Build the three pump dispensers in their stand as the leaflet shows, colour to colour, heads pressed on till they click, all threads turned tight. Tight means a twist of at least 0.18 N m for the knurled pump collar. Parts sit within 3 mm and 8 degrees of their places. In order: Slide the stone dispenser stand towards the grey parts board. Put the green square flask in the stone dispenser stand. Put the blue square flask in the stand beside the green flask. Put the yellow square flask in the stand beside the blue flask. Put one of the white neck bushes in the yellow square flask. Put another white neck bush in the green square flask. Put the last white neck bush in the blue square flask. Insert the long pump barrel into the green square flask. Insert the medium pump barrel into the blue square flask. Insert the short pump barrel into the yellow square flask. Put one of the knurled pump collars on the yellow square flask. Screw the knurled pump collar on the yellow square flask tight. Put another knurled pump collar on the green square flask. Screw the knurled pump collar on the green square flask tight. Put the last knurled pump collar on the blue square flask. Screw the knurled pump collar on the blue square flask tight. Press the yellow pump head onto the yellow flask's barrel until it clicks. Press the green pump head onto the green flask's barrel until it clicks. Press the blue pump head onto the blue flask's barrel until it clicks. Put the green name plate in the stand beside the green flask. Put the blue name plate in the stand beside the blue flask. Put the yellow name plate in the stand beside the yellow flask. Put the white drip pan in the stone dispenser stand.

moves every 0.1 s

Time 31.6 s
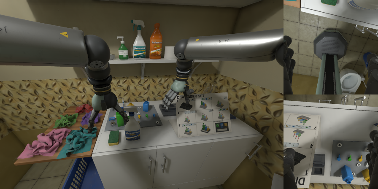C527 R551574366500600499403500474126t500425645i523574647m500574647r477574647e586498300 L465573328500600500597500525126t500576645i523426647m500426647r477426647e419492266 E485527

R499499498 L499499498
B503497506
B511489520
B521480537
B529472551
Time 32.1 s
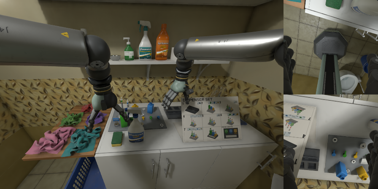C526 R551573367500600499403500474126t500425645i523574647m500574647r477574647e586499302 L464573329500600500597500525126t500576645i523426647m500426647r477426647e420492268 E485527

B533468559
B534468560
B530472554
B523478543
L497498495 B513487524
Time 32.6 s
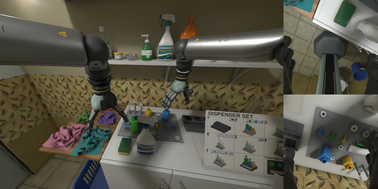C527 R550575365500600498403500474126t500425645i523574647m500574647r477574647e586498296 L464573327500600499597501525126t500576645i523426647m500426647r477426647e418492264 E485527

B504496511
B500500511
B499500523
B499499537
L499502502 B500498549
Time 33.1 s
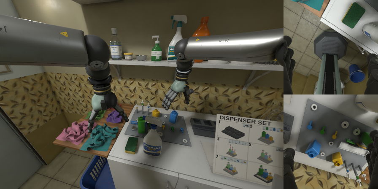C527 R551574366500600499403499474126t500425645i523574647m500574647r477574647e588498298 L464573328500600500597501525126t500576645i523426647m500426647r477426647e420492268 E485527

B500498558
B500498565
B500498570
B499497575
B499498574
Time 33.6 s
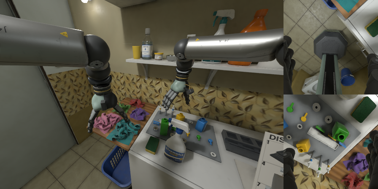C527 R551574366500600499403500474126t500425645i523574647m500574647r477574647e589498297 L465573328500600499597500525126t500576645i523426647m500426647r477426647e420492268 E485527

B500498571
B500498565
B499498558
B500498549
B500499537
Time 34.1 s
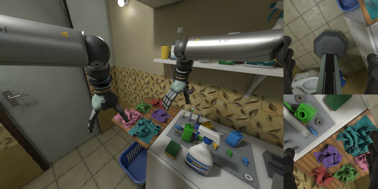C527 R551574366500600499403500474126t500425645i523574647m500574647r477574647e588498298 L465573328500600500597500525126t500576645i523426647m500426647r477426647e420492267 E485527

B500500525
B500500512
R500499499
hold
hold
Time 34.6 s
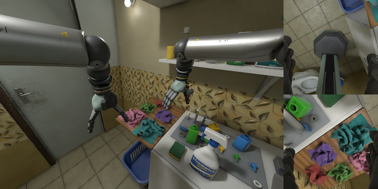C527 R551574366500600499403500474126t500425645i523574647m500574647r477574647e586498300 L465573328500600499597500525126t500576645i523426647m500426647r477426647e419492266 E485527

hold
hold
hold
E487505
E460514
E425526
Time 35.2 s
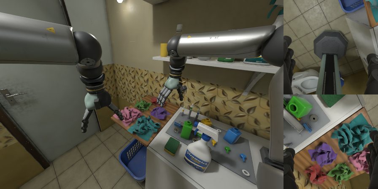C529 R538573370500600499406500466126t500425645i523574647m500574647r477574647e579498307 L455573324500600499594500534126t500576645i523426647m500426647r477426647e416491258 E480529

E396536
E379542
E379542
E395536
E426525
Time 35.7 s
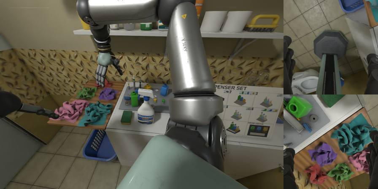C541 R449569369501600499442500418126t500425645i523574647m500574647r477574647e519493340 L408568284500600499558500581126t500576645i523426647m500426647r477426647e412486207 E445541

hold
hold
hold
hold
hold
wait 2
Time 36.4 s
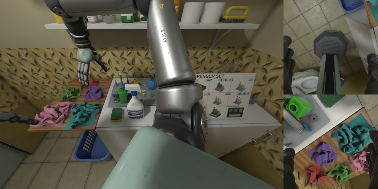C542 R436568364501600499450500413126t500425645i523574647m500574647r477574647e508492342 L403567275500600499550500587126t500576645i523426647m500426647r477426647e415486199 E439542

R511503504500498500500t500503500i500497500m500497500r500497500e507497499
R524508510501497500500t500507500i500493500m500493500r500493500e518498502
R536512516501495500500t500509500i500491500m500491500r500491500
R542515520501494499500t500510500i500490500m500490500r500490500e531504508
R545517521501493499500t500509500i500490500m500490500r500490500e531502505
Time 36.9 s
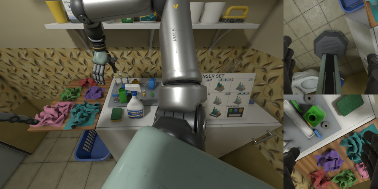C542 R450573371501600500456501410112t500434646i523564647m500564647r477564647e520493344 L403567275500600499550500587126t500576645i523426647m500426647r477426647e415486199 E439542

R545517520501493499500t500508500i500489500m500489500r500489500e532506506
R545517517501495499500t500506499i500489499m500489499r500489499e533509507
R546518515501495499500t500506499i500489499m500489499r500489499e532506501
R548520512500496499500t500507499i500489500m500489500r500489500e534507500
R548520510500497499500t500508499i500489500m500489500r500489500e533506498
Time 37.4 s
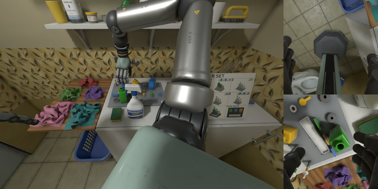C542 R478585381502600501467501406083t500445645i523545646m500545646r477545646e541497346 L403567275500600499550500587126t500576645i523426647m500426647r477426647e415486199 E439542

R548520508501497500500t500509500i500489500m500489500r500489500e533505495
R548521505501497500500t500510500i500489500m500489500r500489500e534509495
R548522504t500510500i500489500m500489500r500489500
R548522504500498499500t500510500i500488500m500488500r500488500
R549522504500498499500t500510500i500490500m500490500r500490500
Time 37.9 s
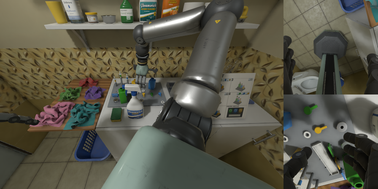C542 R504598385502600501471502404053t500458645i523529647m500529647r477529647e561503343 L402567275500600499550500587126t500576645i523426647m500426647r477426647e414486199 E439542

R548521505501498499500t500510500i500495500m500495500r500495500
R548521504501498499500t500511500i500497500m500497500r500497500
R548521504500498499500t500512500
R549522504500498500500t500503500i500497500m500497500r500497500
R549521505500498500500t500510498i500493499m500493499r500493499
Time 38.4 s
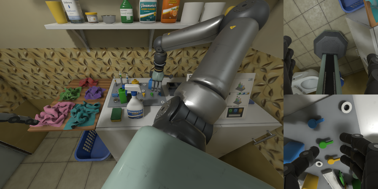C542 R531610388502600501475502403036t500470645i523523646m500523646r477523646e574507336 L402567275500600499550500587126t500576645i523426647m500426647r477426647e414486199 E439542

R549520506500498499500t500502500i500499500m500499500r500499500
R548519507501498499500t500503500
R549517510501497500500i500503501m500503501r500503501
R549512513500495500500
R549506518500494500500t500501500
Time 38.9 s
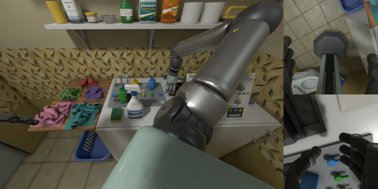C542 R558619395502600501482501402032t500474645i523523647m500523647r477523647e579508332 L402567275500600499550500587126t500576645i523426647m500426647r477426647e414486199 E439542

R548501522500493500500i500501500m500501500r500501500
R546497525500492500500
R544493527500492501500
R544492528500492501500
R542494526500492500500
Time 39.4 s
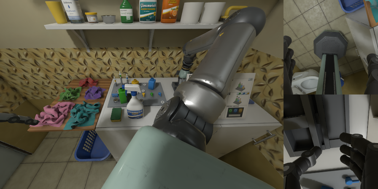C542 R580617408500600500495500400032t500474645i523524647m500524647r477524647e576510337 L402567275500600499550500587126t500576645i523426647m500426647r477426647e414486199 E439542

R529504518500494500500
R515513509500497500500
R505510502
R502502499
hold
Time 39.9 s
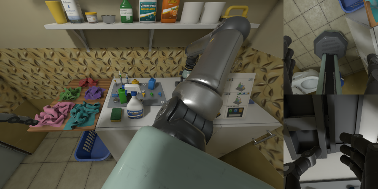C542 R589621413500600500501500400032t500474645i523524647m500524647r477524647e574516342 L402567275500600499550500587126t500576645i523426647m500426647r477426647e414486199 E439542

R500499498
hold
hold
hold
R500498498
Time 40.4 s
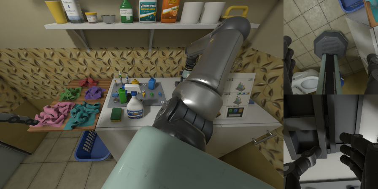C542 R589621413500600500501500400032t500474645i523524647m500524647r477524647e574516342 L402567275500600499550501587126t500576645i523426647m500426647r477426647e414486199 E439542

hold
hold
hold
R511499500
R524498503
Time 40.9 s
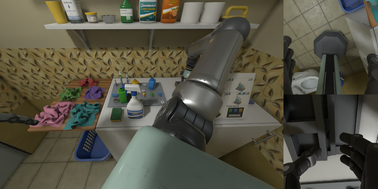C542 R592621414500600500501500400032t500474645i523524647m500524647r477524647e574516343 L402567275500600499550500587126t500576645i523426647m500426647r477426647e414486199 E439542

R535498505500501500500
R541498506
R535498505
R525498503501501499500
R513498501
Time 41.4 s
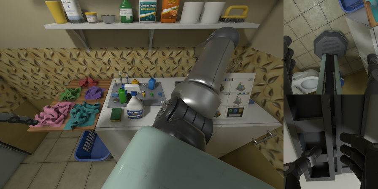C542 R609620417500600500499500400032t500474645i523524647m500524647r477524647e574523346 L402567275500600499550501587126t500576645i523426647m500426647r477426647e414486199 E439542

R504498499
R501498498500500500500
hold
hold
R500500499
R500501499
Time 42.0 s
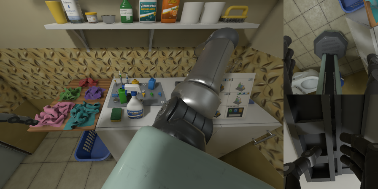C542 R609620417500600500499500400032t500474645i523524647m500524647r477524647e574523347 L402567275500600499550500587126t500576645i523426647m500426647r477426647e414486199 E439542

R500503499
R500504499
R500505499
R500505499
R500505498
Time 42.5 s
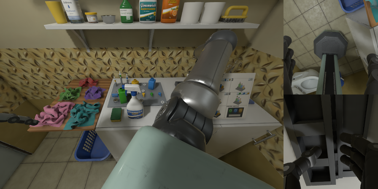C542 R609623417500600500499500400032t500474645i523524647m500524647r477524647e574525347 L402567275500600499550500587126t500576645i523426647m500426647r477426647e414486199 E439542

R500504498
R500504498
R500505499
R500505499
R501503499
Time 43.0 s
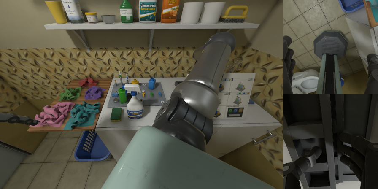C542 R609626417500600500499500400032t500474645i523524647m500524647r477524647e575527348 L402567275500600499550500587126t500576645i523426647m500426647r477426647e414486199 E439542

R501502499
R500502498
R500499498
hold
hold
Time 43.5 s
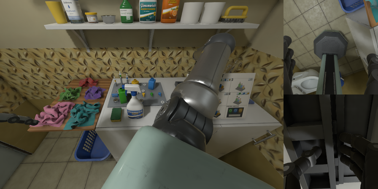C542 R609627417500600500499500400032t500474645i523524647m500524647r477524647e575527348 L402567275500600499550500587126t500576645i523426647m500426647r477426647e414486199 E439542

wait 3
Ri500499500m500499500r500499500
Rt500504500i500495500m500496500r500496500
Rm500495500r500495500
Rt500504500i500495500m500495500r500495500
Rt500504500i500495500m500495500r500495500
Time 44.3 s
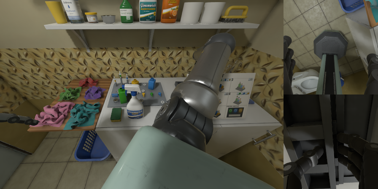C542 R609627417500600500499500400023t500478645i523519647m500519647r477519647e575527348 L402567275500600499550500587126t500576645i523426647m500426647r477426647e414486199 E439542

Rt500504500i500495500m500495500r500495500
Rt500504500i500495500m500495500r500495500
Rt500504500i500495500m500495500r500495500
Rt500504500i500495500m500495500r500495500
Rt500504501i500499500m500495500r500494500
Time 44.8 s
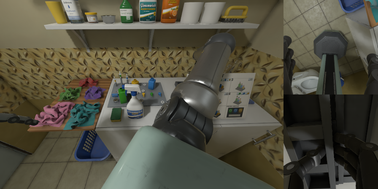C542 R609627417500600500499500400012t500483645i523514647m500513647r477514647e575527348 L402567275500600499550500587126t500576645i523426647m500426647r477426647e414486199 E439542

R500499499t500499500m500494499r500499499
Rt500502499i500497499m500499499r500497499
Rt500512495i500492497m500494497r500492497
Rt500521490i500487495m500489495r500487495
Rt500525487i500484493m500486494r500484493
R499495500501501500500
R498490500501503500500
